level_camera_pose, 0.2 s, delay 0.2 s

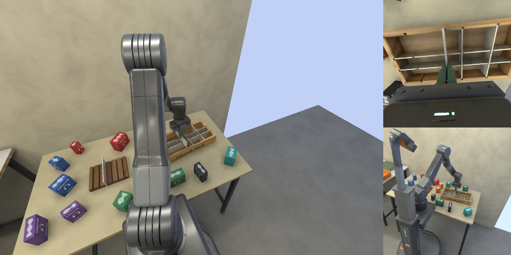R -63 668 617, 0 100 0, 86 1 51, 2. Base. Camera 769, 0 70 72, 100 0 0
R484667404500600500586501551002 B500500500

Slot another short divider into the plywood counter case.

R484668404499600500586501551000
